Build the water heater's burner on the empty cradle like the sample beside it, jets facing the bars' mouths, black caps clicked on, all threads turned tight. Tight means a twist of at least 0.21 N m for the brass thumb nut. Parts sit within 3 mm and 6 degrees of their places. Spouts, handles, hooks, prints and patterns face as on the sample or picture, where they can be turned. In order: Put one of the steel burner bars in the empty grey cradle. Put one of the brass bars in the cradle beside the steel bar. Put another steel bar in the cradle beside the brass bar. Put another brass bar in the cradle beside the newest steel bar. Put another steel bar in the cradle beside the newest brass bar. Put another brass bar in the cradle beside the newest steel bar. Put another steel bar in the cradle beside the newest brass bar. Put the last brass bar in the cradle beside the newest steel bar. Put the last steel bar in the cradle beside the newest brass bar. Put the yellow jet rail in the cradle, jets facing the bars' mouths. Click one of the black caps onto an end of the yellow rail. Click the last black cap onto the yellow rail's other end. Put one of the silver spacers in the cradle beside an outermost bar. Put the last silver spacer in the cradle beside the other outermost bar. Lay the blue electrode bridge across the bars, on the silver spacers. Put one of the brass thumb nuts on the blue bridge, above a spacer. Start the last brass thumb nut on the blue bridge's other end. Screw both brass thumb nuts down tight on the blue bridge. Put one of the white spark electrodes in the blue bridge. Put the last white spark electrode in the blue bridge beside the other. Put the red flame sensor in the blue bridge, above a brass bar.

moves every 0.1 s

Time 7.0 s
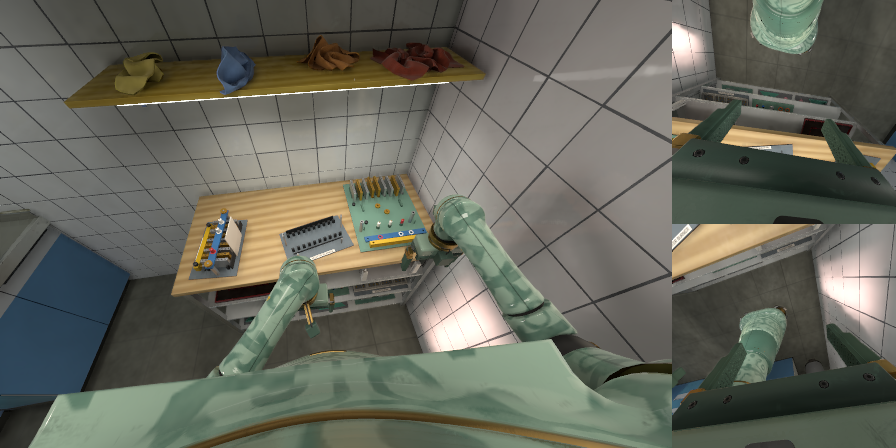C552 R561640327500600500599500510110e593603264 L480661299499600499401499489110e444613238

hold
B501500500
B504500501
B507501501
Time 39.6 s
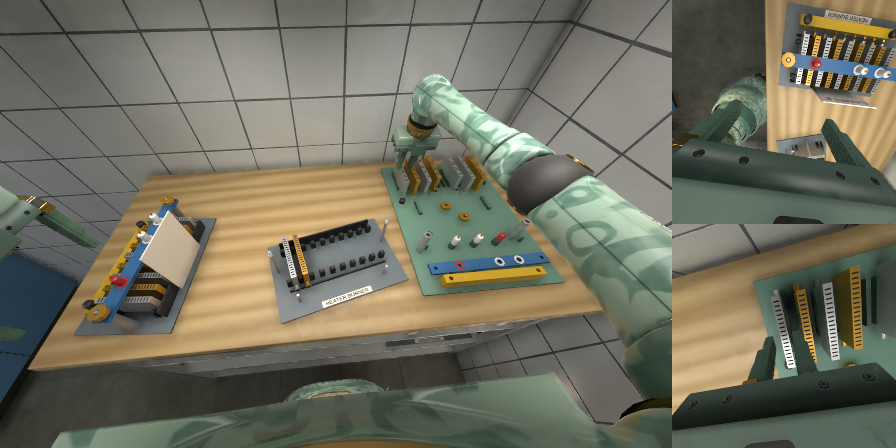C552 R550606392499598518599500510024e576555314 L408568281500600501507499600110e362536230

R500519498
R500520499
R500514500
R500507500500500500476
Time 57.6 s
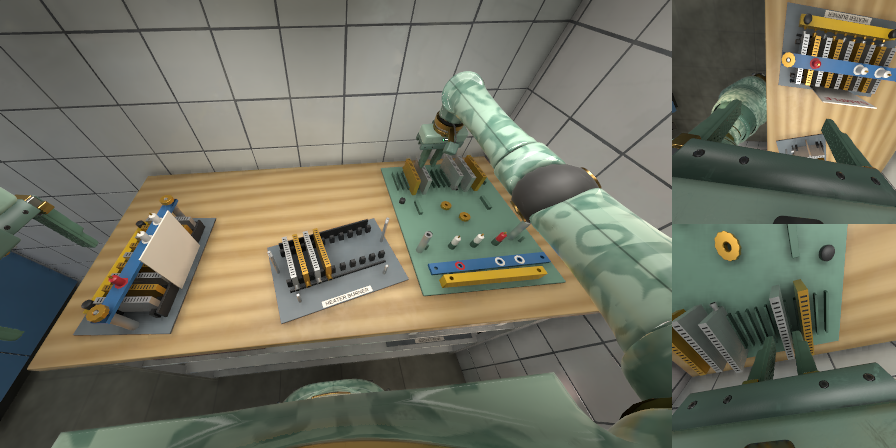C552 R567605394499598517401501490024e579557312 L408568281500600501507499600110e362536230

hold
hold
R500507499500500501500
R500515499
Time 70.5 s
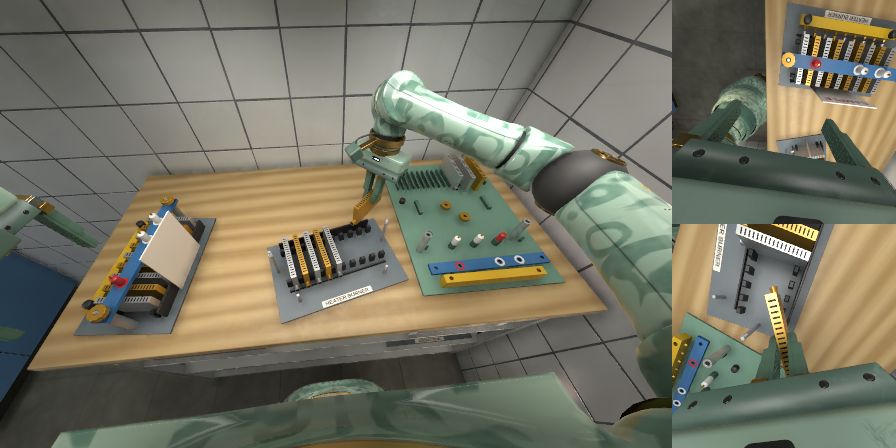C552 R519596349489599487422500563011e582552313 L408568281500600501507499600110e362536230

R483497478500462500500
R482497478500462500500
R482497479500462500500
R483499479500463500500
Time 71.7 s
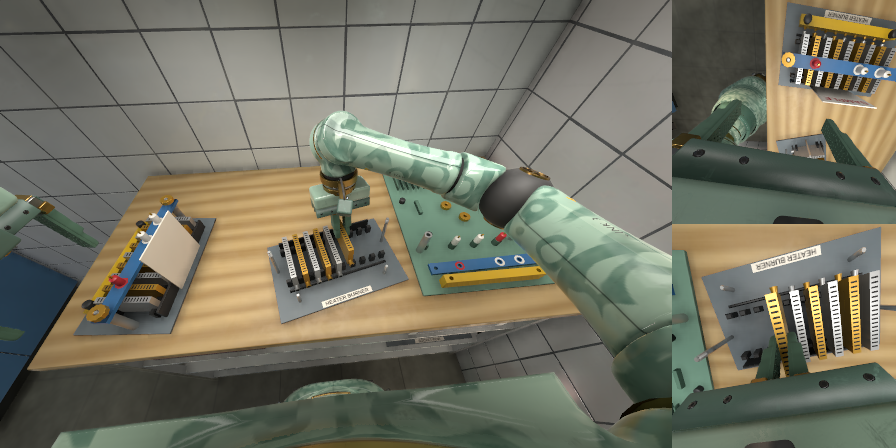C552 R502604328506599484406500467011e567560314 L408568281500600501507499600110e362536230

R500500500
R501503500501500500500
R501506500501500499500
R501509500
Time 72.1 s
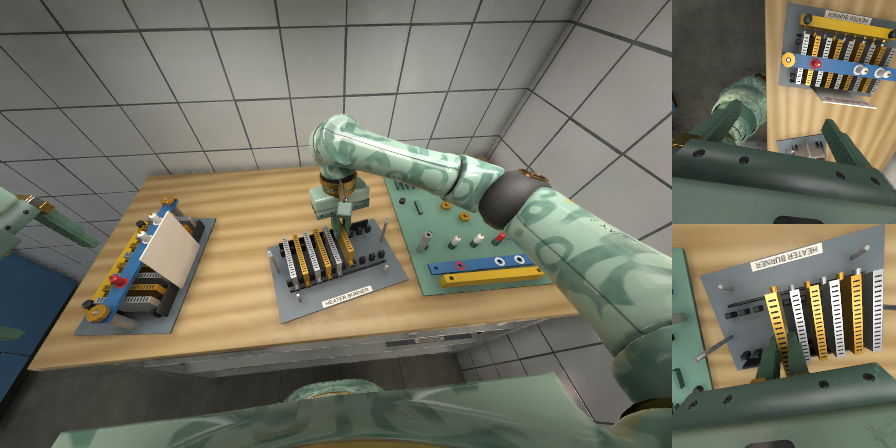C552 R502605329506599485406500466011e567561313 L408568281500600501507499600110e362536230

R500510500
R500512499e499513495
R500513499
R500512500
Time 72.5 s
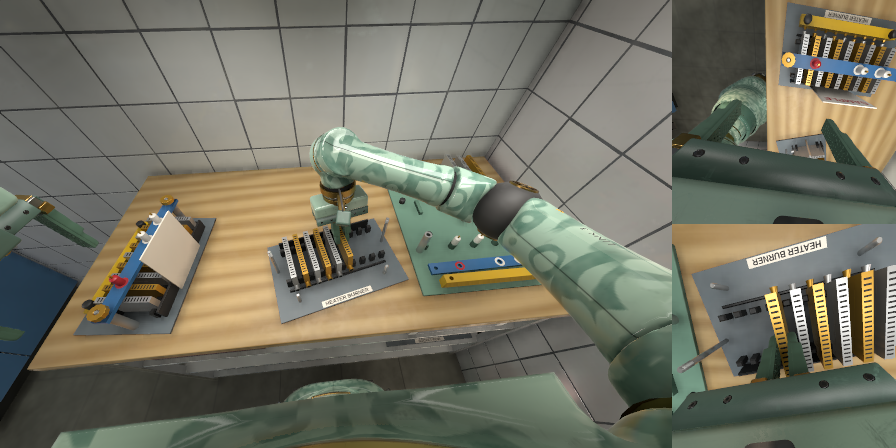C552 R502611329507599485406501467011e566566312 L408568281500600501507499600110e362536230

R500510500
R500507500
R500504500
hold
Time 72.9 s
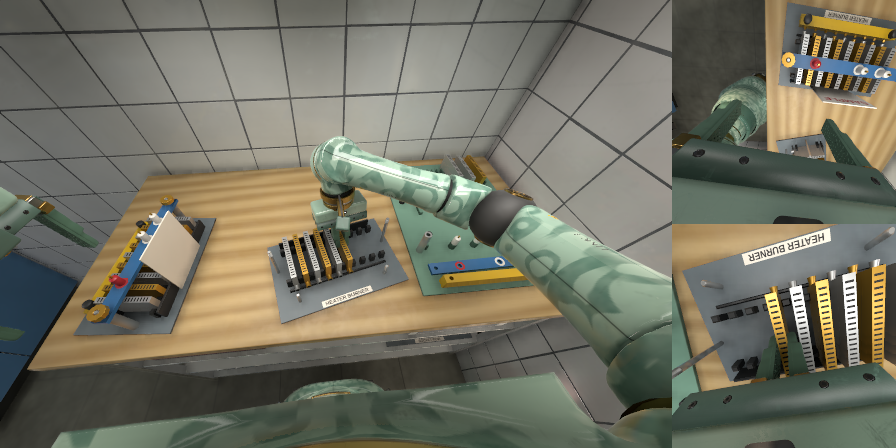C552 R502615329507599485406501467011e566568311 L408568281500600501507499600110e362536230

R501500499501500500500
hold
hold
R500501500500500500510
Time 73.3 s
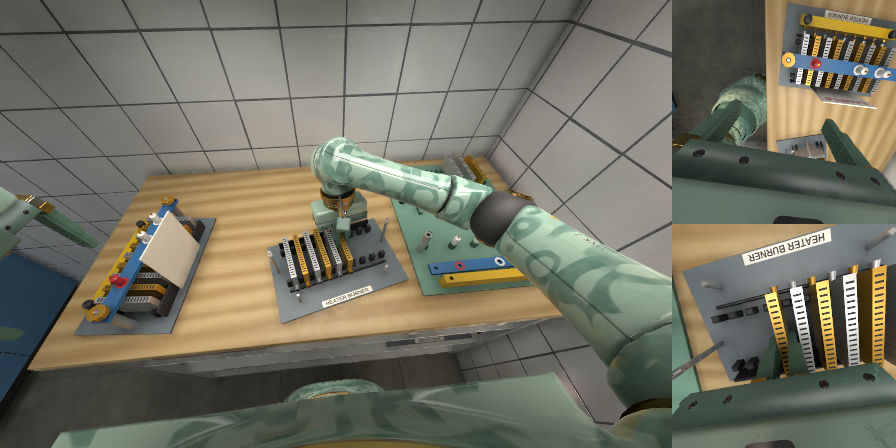C552 R503615329507599485406501467011e566568310 L408568281500600501507499600110e362536230

R500501500500500500506
R500499500
R500491500
R501482500
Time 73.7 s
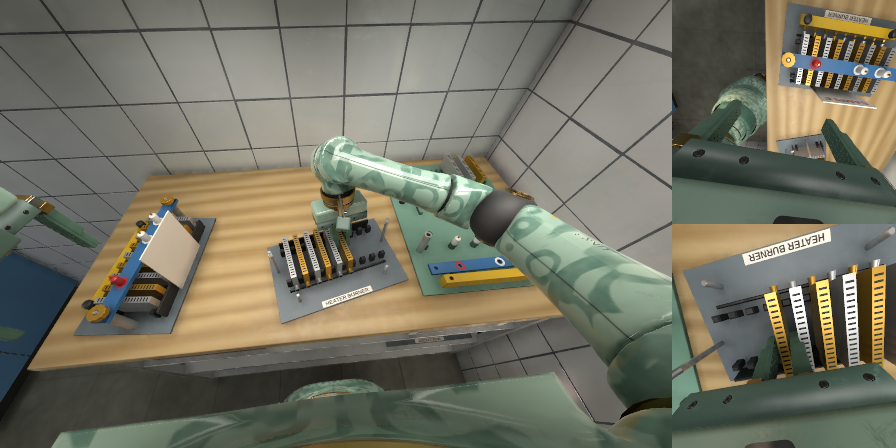C552 R502613329507599485406501467017e566567311 L408568281500600501507499600110e362536230

R505470503
R512462509500500500504
R526469519501501501500
R539482528503502501500
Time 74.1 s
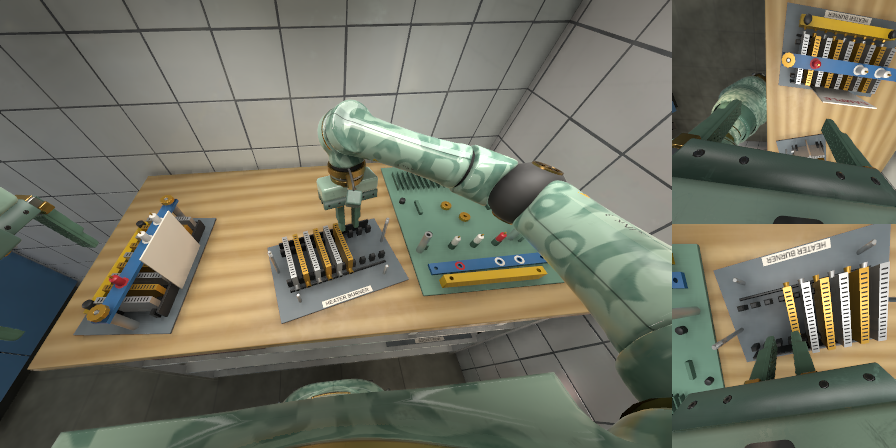C552 R508600333506599486406501467021e572557314 L408568281500600501507499600110e362536230

R547493535505503502500e532502492
R549498538508504502500e531510488
R551500539509504502500
R552500540509504502500
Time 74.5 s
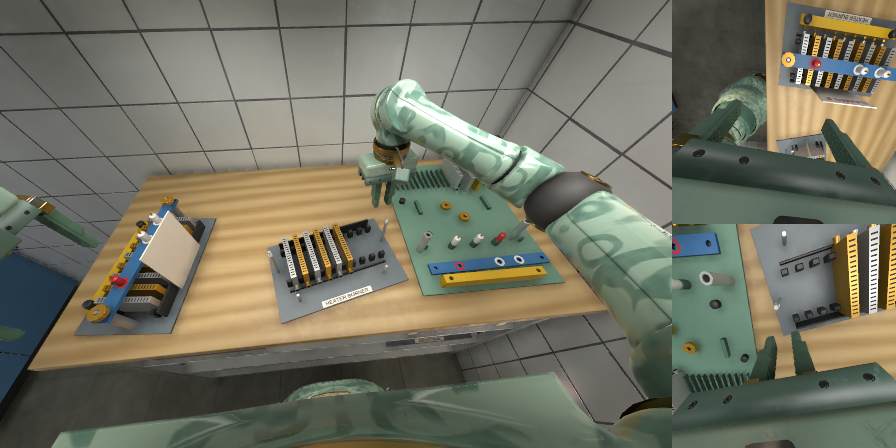C552 R529598350502600496404501472021e585560310 L408568281500600501507499600110e362536230

R552500540509504502500
R551500540510505502500
R551500540510505502500
R552500540510504502500
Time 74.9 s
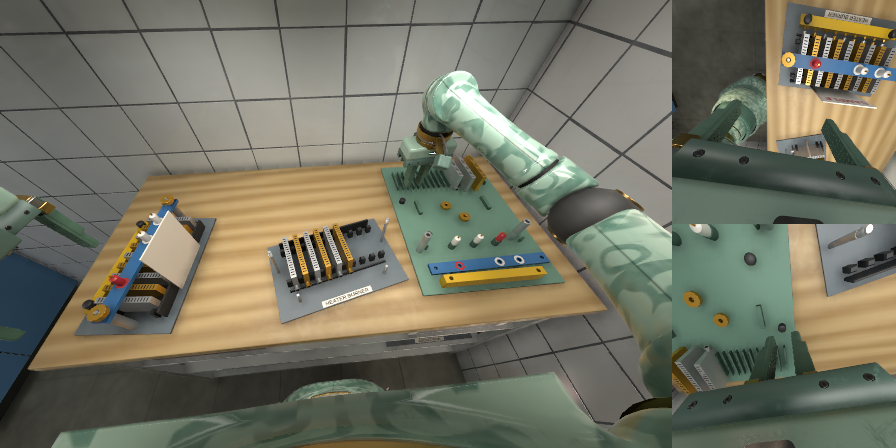C552 R552598367498600509402500479021e593563305 L408568281500600501507499600110e362536230

R552500540510504501500
R552500540510505501500
R552499540511505501500
R551500540511504501500
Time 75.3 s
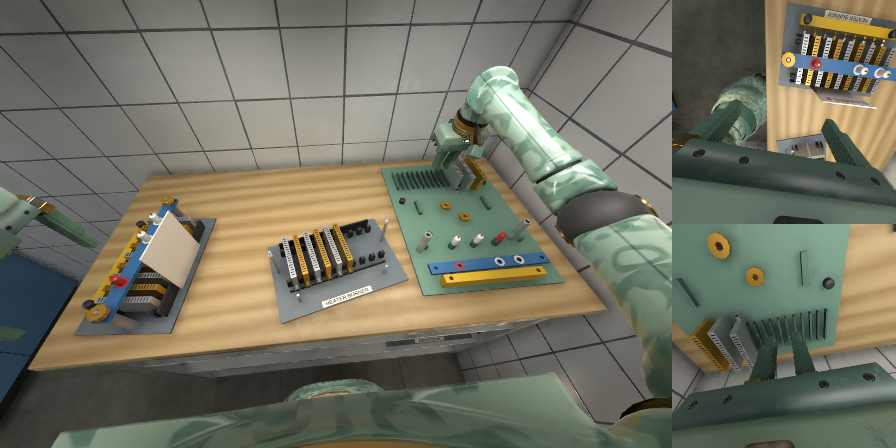C552 R574598385497597523401500486021e596562304 L408568281500600501507499600110e362536230

R546506536508503500500
R538512530506502500500
R526515521
R514515511
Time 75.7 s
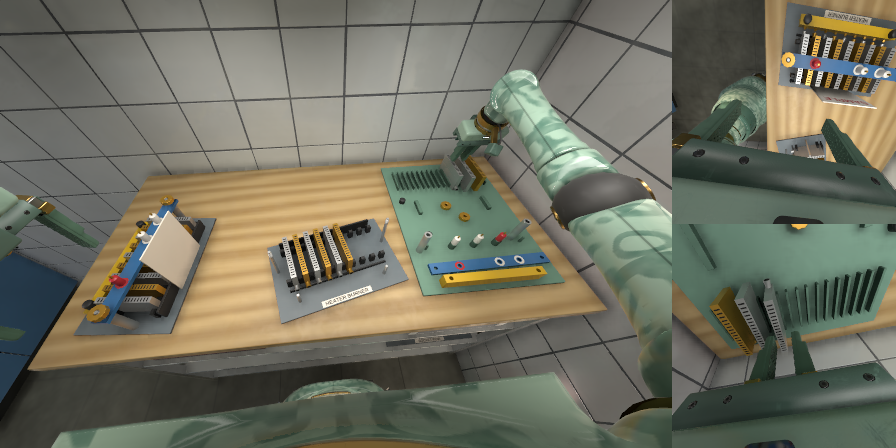C552 R590602397496595530401499489021e591557308 L408568281500600501507499600110e362536230

R505509505
hold
hold
hold
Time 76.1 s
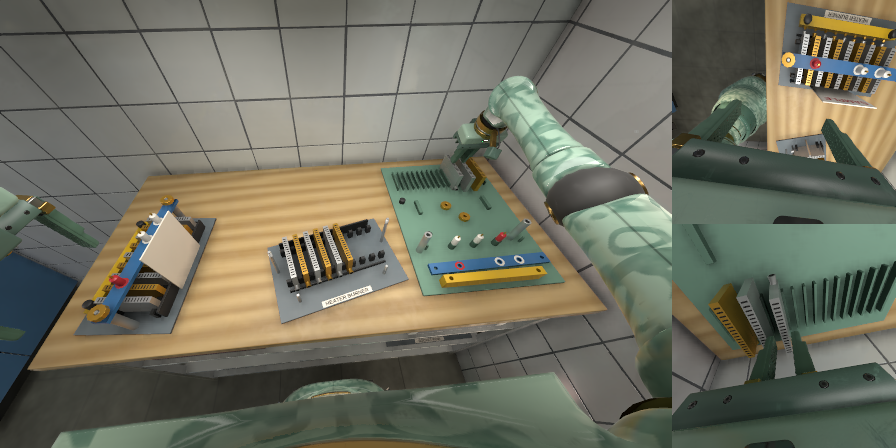C552 R592605399497595531401500489021e590556309 L408568281500600501507499600110e362536230

R500508499500501499500
R500516498
R500520499500501500500
R500519500
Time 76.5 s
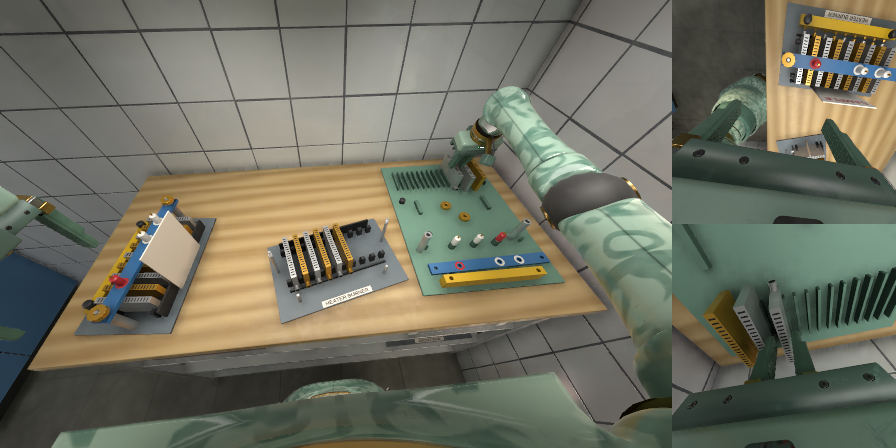C552 R592611398498595531401501490021e589558309 L408568281500600501507499600110e362536230

R499514499
R499507499501500500479
R500502500
R501500500500500500500
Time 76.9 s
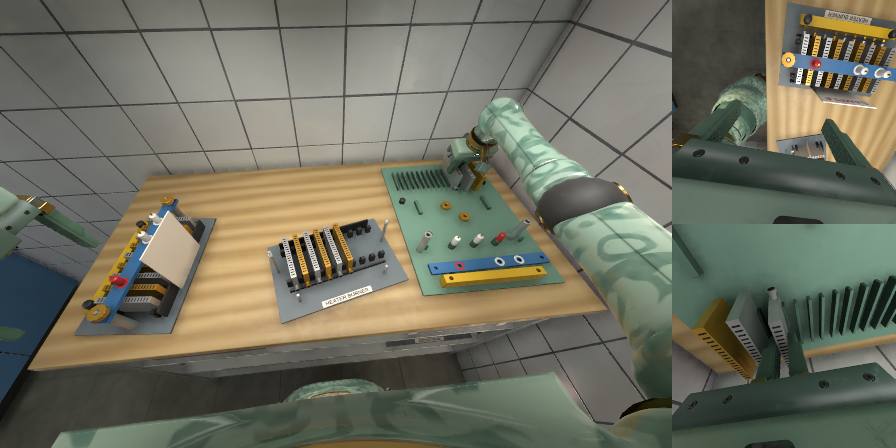C552 R592615398497595531400501490011e588560309 L408568281500600501507499600110e362536230

hold
R500498500
R500491500
R499481499
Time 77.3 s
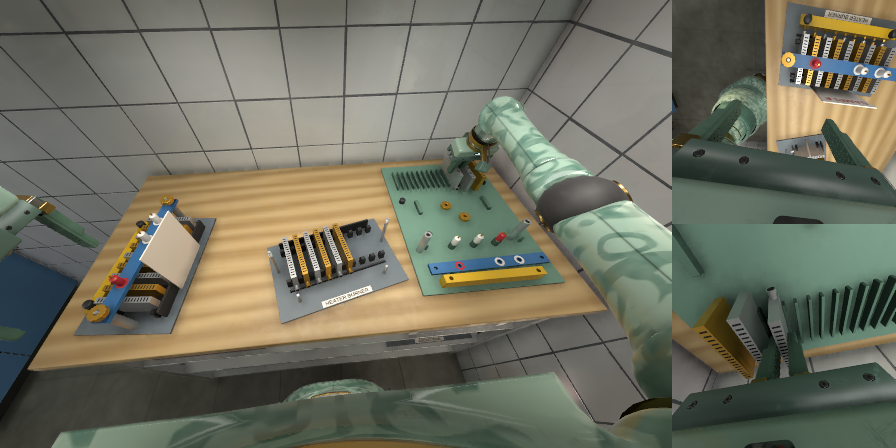C552 R592614398497595531400501490011e588559309 L408568281500600501507499600110e362536230

R495468495
R488460489
R474466478500499500500
R461477467500498500500
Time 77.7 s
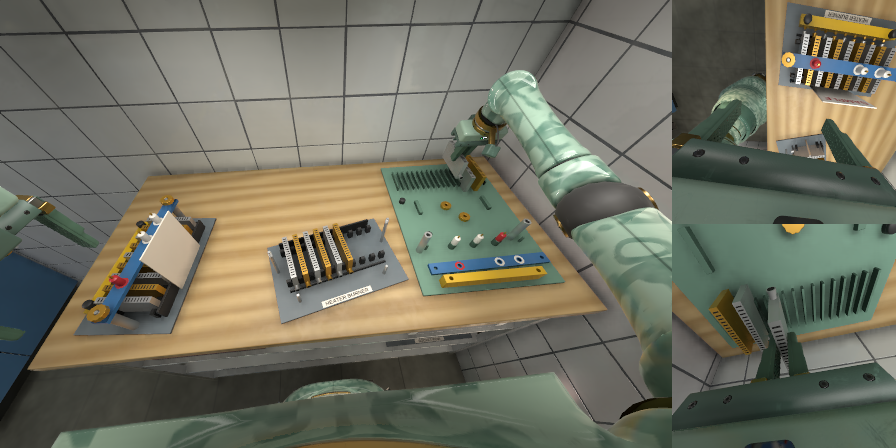C552 R586599394498595532401501490011e595561305 L408568281500600501507499600110e362536230

R453485460499496500500
R450488457498495501500
R449489457499495501500
R449490457499495501500
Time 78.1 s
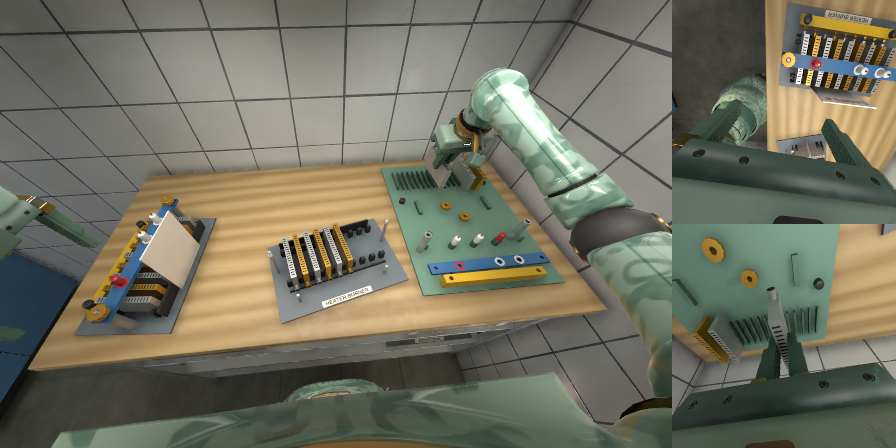C552 R568594378496595532401501485011e601566299 L408568281500600501507499600110e362536230

R449490457498495501500
R448489457498494501500
R448489457499494500500
R448489457499495500500
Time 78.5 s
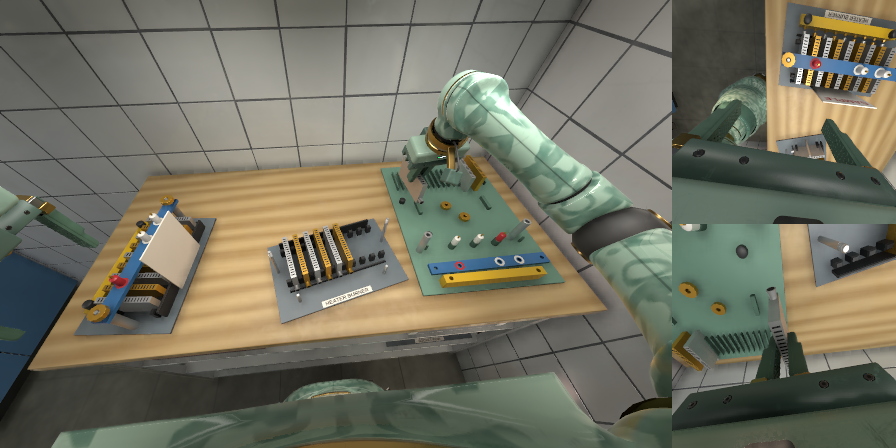C552 R544588358494595532403501476011e601565300 L408568281500600501507499600110e362536230

R448491457499495501500
R449496457499495501500
R453507460499495500500
R457517464499496500500
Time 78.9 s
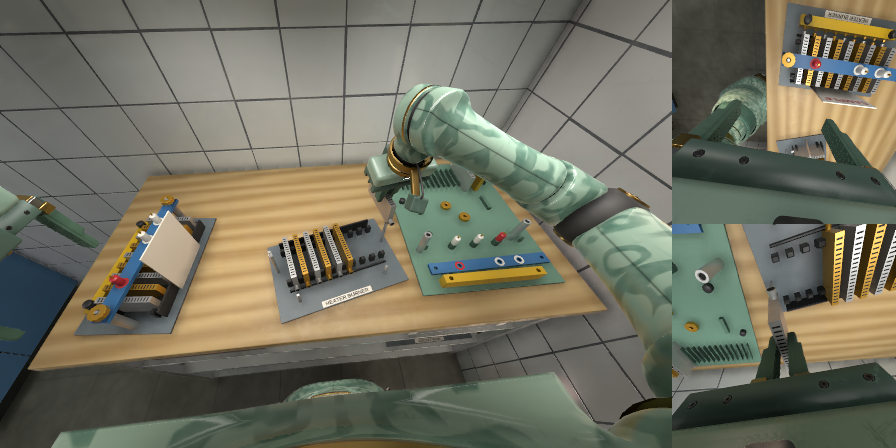C552 R523588340491595531405501470011e593562306 L408568281499600501507499600110e362536230

R464529470500497501500
R472537476e479531495
R482532483e485528492
R491522491e492518492
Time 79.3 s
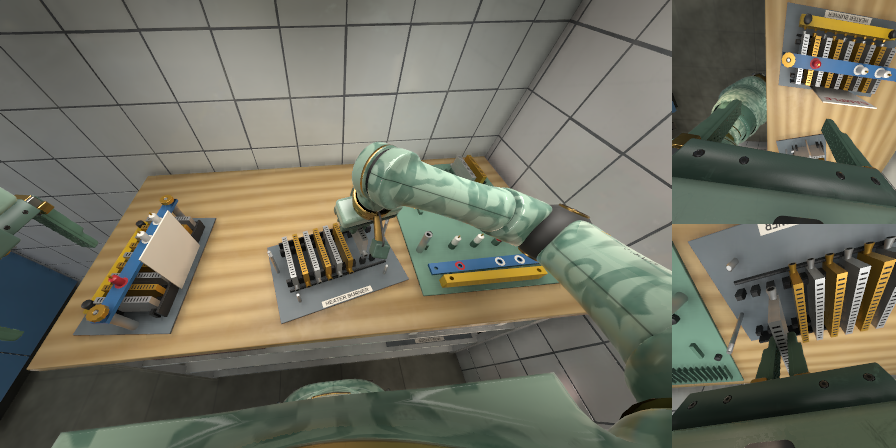C552 R511600330490595530406501467011e584572305 L408568281500600501507499600110e362536230

R497510497e497509495
R500503499
hold
hold
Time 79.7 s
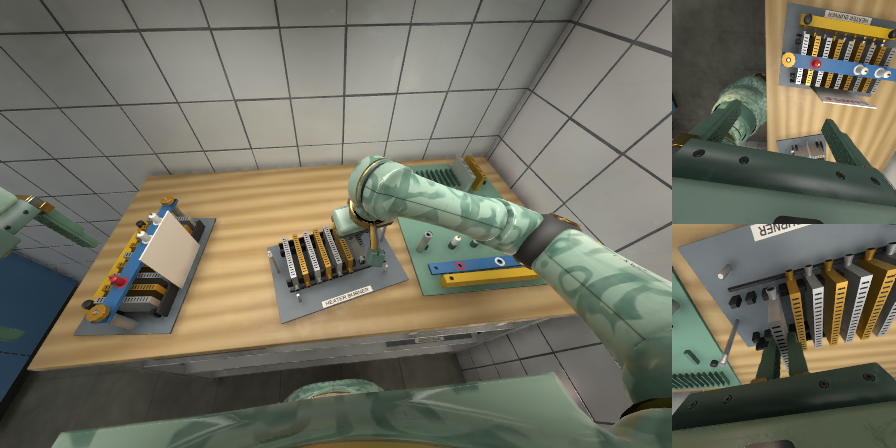C552 R509604329490595531406500467011e583574303 L408568281500600501507499600110e362536230

R501502499499500500500
R501506499499499500500
R501509500
R500510500
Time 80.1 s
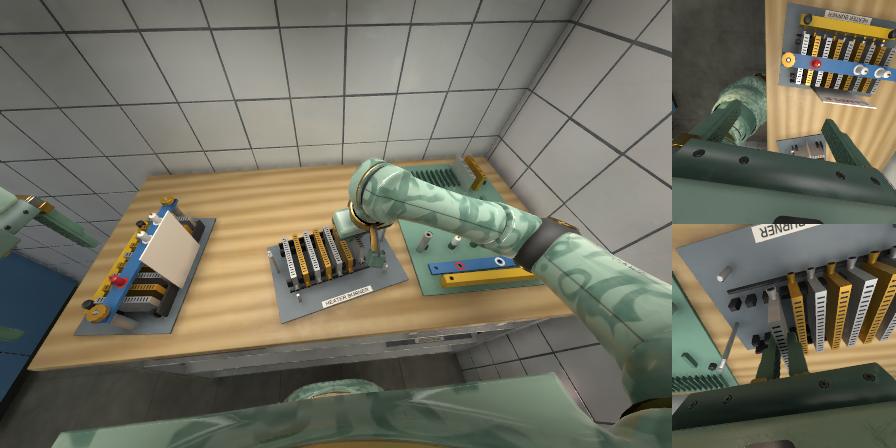C552 R510606329490595530406500466011e584576302 L408568281500600501507499600110e362536230

R500512499
R500513499
R500512500
R500510500
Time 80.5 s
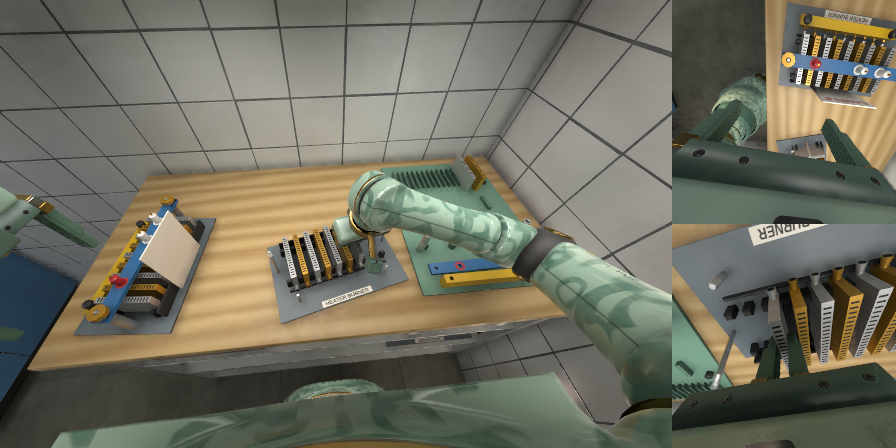C552 R510612329490595529406500466011e584580300 L408568281500600501507499600110e362536230

R500507499
R500504499
R501502500
hold
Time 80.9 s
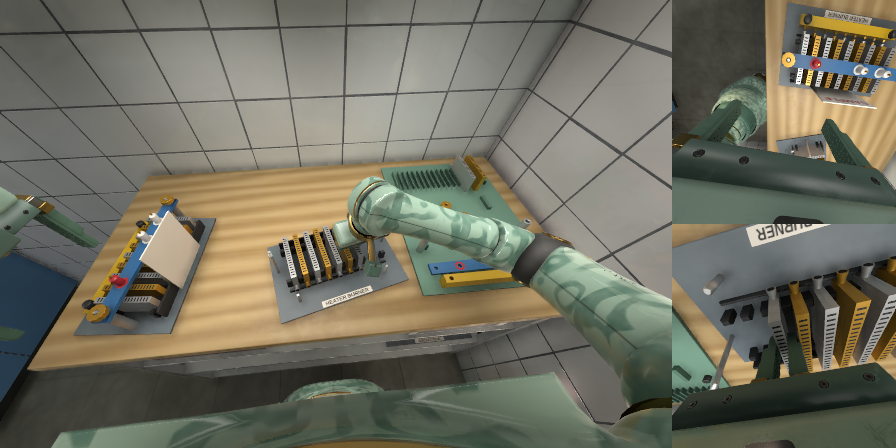C552 R510615329490595530406500466011e584581299 L408568281500600501507499600110e362536230

hold
hold
R500500500500500499510
R500500500500500499506
hold
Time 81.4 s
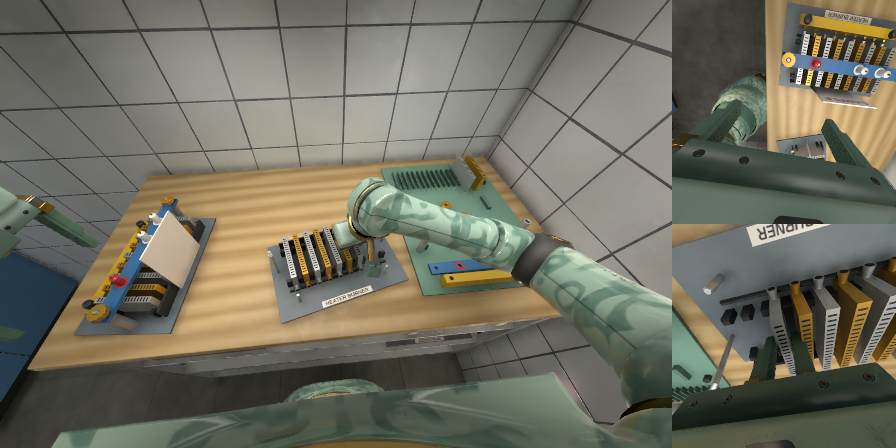C552 R510615329490595530406501466017e584581299 L408568281500600501507499600110e362536230

hold
R500495499
R500486499
R504474502
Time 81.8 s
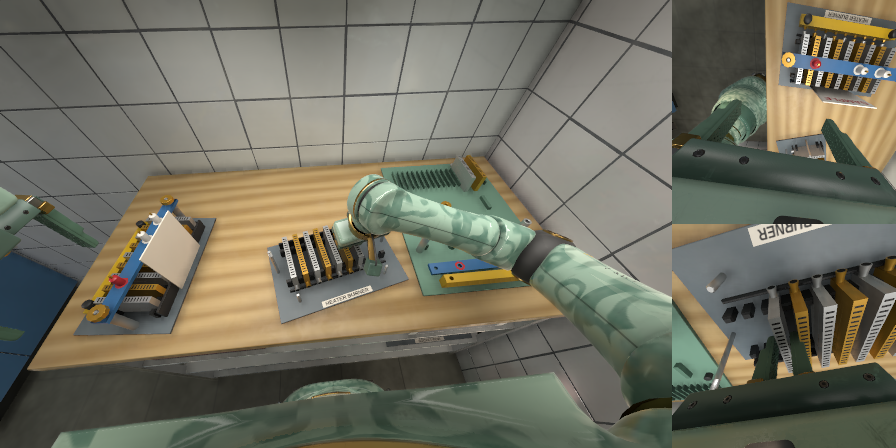C552 R510612329490595530406501466017e584579300 L408568281500600501507499600110e362536230

R510461506
R522460515500501500504e516474509
R536469524500502501500e526481498
R548481532500503501500e533489489
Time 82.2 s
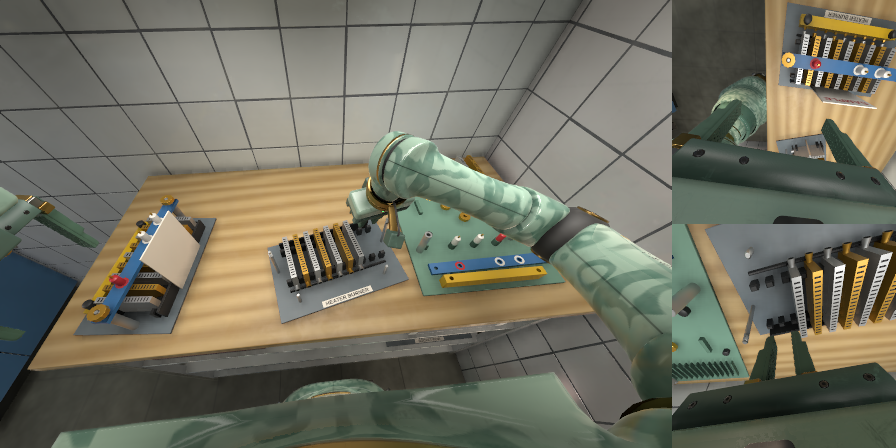C552 R519597335490595530405500468021e591569303 L408568281500600501507499600110e362536230

R554492536502503500500e533497483
R556499537503504500500e530501480
R556501538503505500500e525501480
R557502538503505500500e521500482
